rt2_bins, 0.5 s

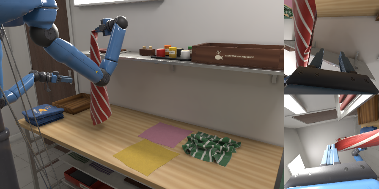R 554 -78 679, 20 96 -18, -3 -18 -98, 3. L 498 166 349, 83 -51 -23, 52 85 0, 50. Base. Camera -539 -1097 724, 80 52 -30, 54 -84 -2

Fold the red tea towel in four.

0 128 128 128 128 128 128 255 112 105 135 127 125 144 128 128 128 128
